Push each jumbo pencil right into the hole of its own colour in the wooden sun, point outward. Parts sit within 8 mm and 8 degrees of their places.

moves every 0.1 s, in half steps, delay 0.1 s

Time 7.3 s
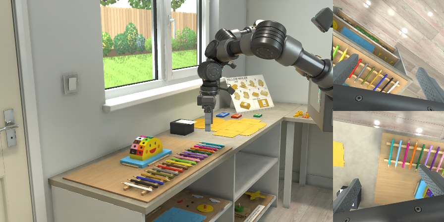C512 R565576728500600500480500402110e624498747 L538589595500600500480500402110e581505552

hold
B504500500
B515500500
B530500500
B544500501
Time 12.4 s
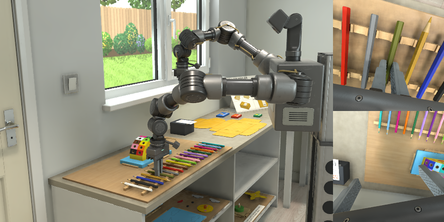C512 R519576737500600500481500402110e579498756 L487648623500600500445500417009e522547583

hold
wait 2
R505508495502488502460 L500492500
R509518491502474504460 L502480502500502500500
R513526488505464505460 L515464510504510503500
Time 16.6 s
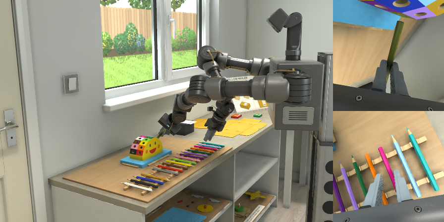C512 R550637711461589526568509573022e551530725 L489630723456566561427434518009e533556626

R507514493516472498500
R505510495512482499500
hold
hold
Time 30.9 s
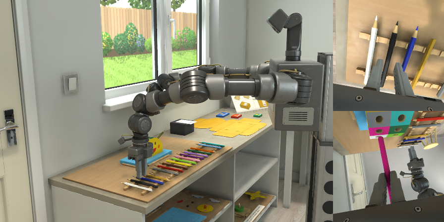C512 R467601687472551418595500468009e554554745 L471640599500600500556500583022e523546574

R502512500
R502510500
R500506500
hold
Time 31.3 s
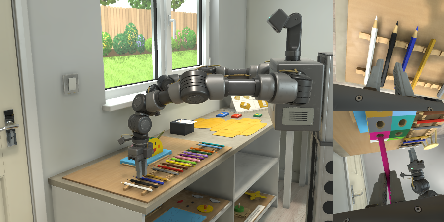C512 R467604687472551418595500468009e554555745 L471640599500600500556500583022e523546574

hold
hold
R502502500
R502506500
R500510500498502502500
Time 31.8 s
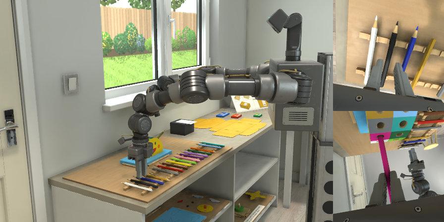C512 R467604687472551418595500468009e554556744 L471640599500600500556500583022e523546574

R500510500
R500508500
hold
hold
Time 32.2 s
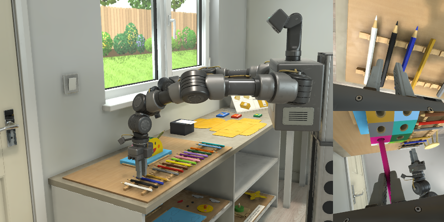C512 R467606687471550418594501467009e554557745 L471640599500600500556500583022e523546574

hold
R500510500 L500512500
R500520500500498500500 L500526500
R500532500 L500534500
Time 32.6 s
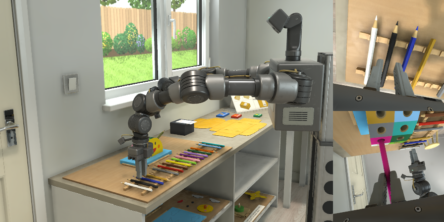C512 R467606687471550418594501467009e554557745 L471640599500600500556500583022e523546574

R500536500500500498500 L498530498
R500532500 L500524498
R500526500 L500520500
R500518500 L500514500
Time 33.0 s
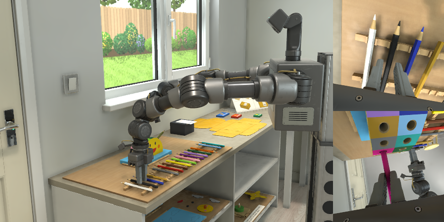C512 R467612687472550418595500468009e554561743 L471646598500600500556500583022e522551575

L500510500
hold
hold
hold
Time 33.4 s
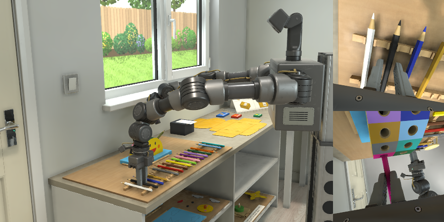C512 R467614687472550418595500468009e554562742 L471648598500600500556500583022e522552576

R500510500502500500513 L498500500500500500478
hold
L498502500
hold
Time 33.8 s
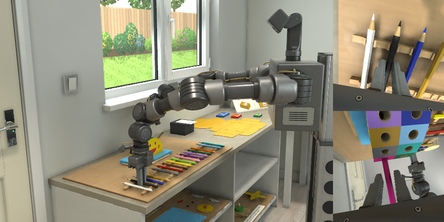C512 R467615687472550418595500468022e554563742 L470649598500600500556500583010e522552576

hold
hold
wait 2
R506492513 L500492500
R511488527502498500500 L500482502500498502500
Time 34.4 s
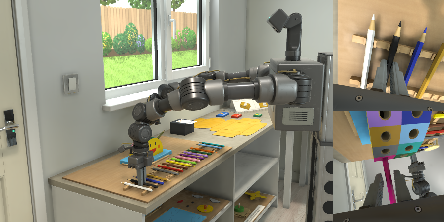C512 R467615687472550418595500468022e554563742 L470649598500600500556500583009e522552576

R526492531508492501500 L492468513503488506500
R539502523515482504500 L483460526503478512500
R550512516521476507500 L477456539506470517500
R556514513523472507500 L473458546506468519500
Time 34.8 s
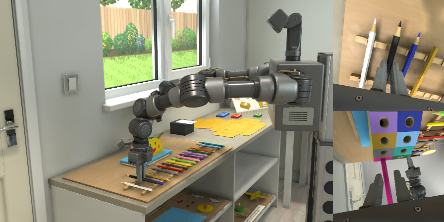C512 R471614692476554420596503473022e555559748 L469643601496600501549501587009e522549574

R562518510523470505500 L472462550508466519500
R565520508523468505500 L470466554511466521500
R567524506521468505500 L471470556513466521500
R567524502521466505500e505460507 L471474556514466518500
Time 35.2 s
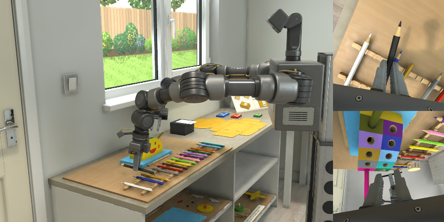C512 R483617694488565425599511494022e557552752 L463636610482598504528501596009e523546574

R566524498519466506500 L469478558514466518500
R566526498519466504500 L471482558514466518500
R566528496518466502500 L471484558516468518500
R567528492518464502500 L473488560518468518500
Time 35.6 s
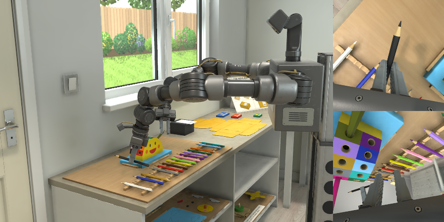C512 R496622694502575433597514518022e558546754 L457631622469595508505494600009e522547577

R565528490516464502500 L473492560518468518500
R565528488514464502500 L473494558518468518500
R561528490514464500500 L473496556520470518500
R561530488514462498500 L476498553522470517500
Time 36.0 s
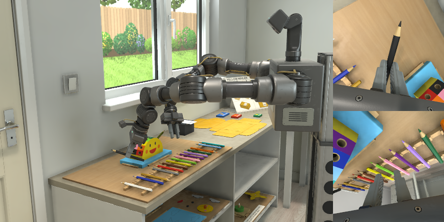C512 R509628693515582444590512542022e557541750 L452629634456589511485481597009e522550583

R557530487512462499500e485496462 L478498551524470517500
R553528487510462497500e484504466 L480500549524472517500
R551528490510462497500e483508462 L480502547524472517500
R545526490510464497500e484510452 L481500545526474517500
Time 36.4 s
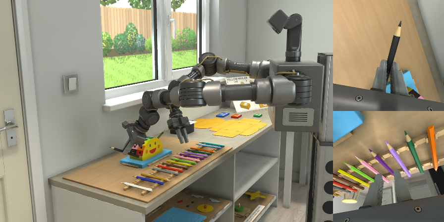C512 R521634690529586457576507565022e554540744 L447629644443581514469463588009e522555587

R541526489509466495500e482514454 L485502538528474517500
R531522492507470495500e486516453 L488502532528474515500
R519512494504480498500e492512471 L489502528528476515500
Re498502486 L495502523524480513500
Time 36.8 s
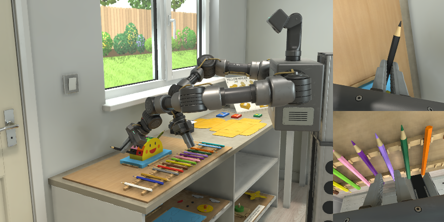C512 R529639689540587470559501581022e551542735 L444629652432572516459444572009e523561589

L500502518
L506504517506496503500
L508506513
L509506511500500500500
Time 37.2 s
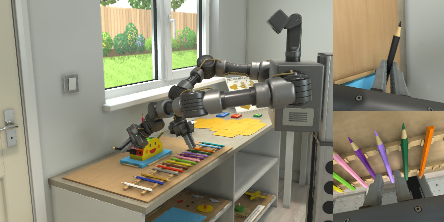C512 R530639688541587472556500583022e551542734 L444630656427566518456434561009e523565590

L507504511e501498512
L507504509e501498510
L505502505e501498506
Le500500502
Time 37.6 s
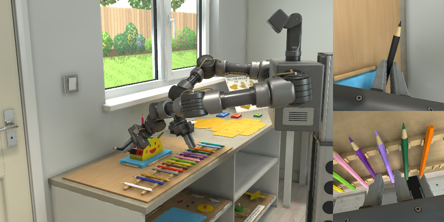C512 R530639688541587472556500583022e551542734 L445631658426565517456434561009e524565591

hold
hold
R502514500 L505504507
R506526497 L512508517
R506532497 L517512524
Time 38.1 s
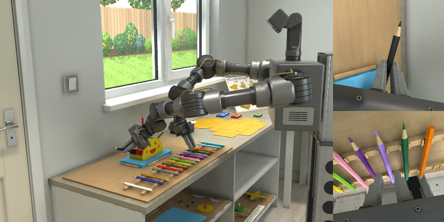C512 R530640688541587472556500583022e551542734 L445631658426565517456434561009e524565592

R504528498e500530498 L518514528
R504524498e498528500 L517512526
R504520500e500524500 L515510520
R504516500e500516500 L510508513
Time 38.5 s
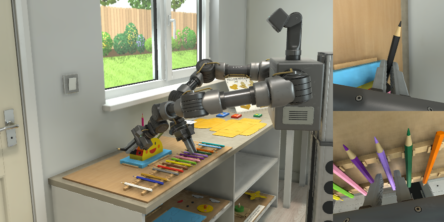C512 R531646688541587472556500583022e550548733 L448633663426566517456434561009e525567596

R502512500e500510500 L505504507
Re500506500
hold
hold
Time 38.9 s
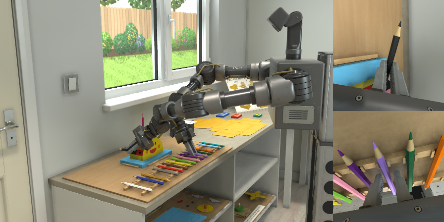C512 R531649687541587472556500583022e550550733 L449634664426565517456434561009e525567597

R500500500500498498478 L502504504500500500513
R500500500
R500500500500500500500
hold
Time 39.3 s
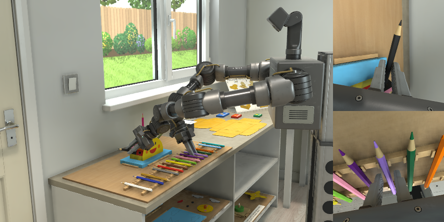C512 R531648687542586472555500584016e550550732 L450635665426565518456434561020e525567597

hold
hold
L500498498
hold
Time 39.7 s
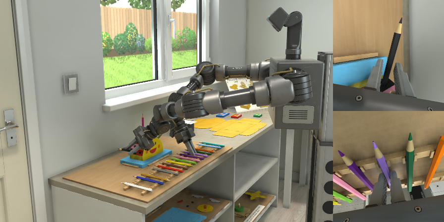C512 R531648688541587472556500583009e550550733 L450635665426565518456434561022e525567597

hold
hold
R500492500 L511488495
R500482500502500500500 L523478489498502498500
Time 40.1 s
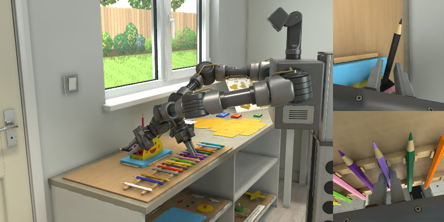C512 R531648688542587472555500583009e550550733 L450634665426565517456434561022e525567597

R495470507509508505500 L534482482489508495500
R491462511517516510500 L539496477481516490500
R482456520522522515500 L545506472476520487500
R479454525524524517500 L549508472474524485500
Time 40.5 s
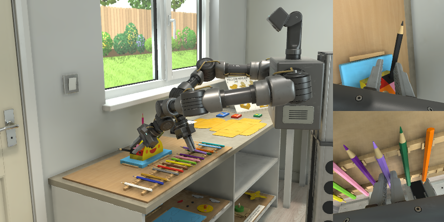C512 R530642689536590476561496579009e551546735 L457632661430570517458442570022e524564592

R473454526525524519500 L549508470472526485500
R471454528523526519500 L547508472472528483500
R466458531523526521500 L545508474474528483500
R464460533521526522500 L541506477476528483500
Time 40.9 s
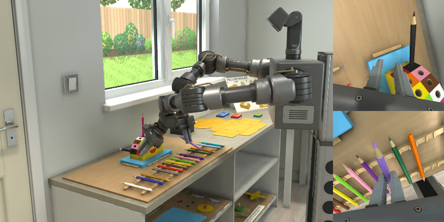C512 R524633695520597487575493566009e553537739 L466634655441579515467460586022e523560588

R462464533521526522500 L541508477476528483500
R458464533519528524500 L539508477476530483500
R458468533517528524500 L538506479478530483500
R454470536517528524500 L538506481480530482500
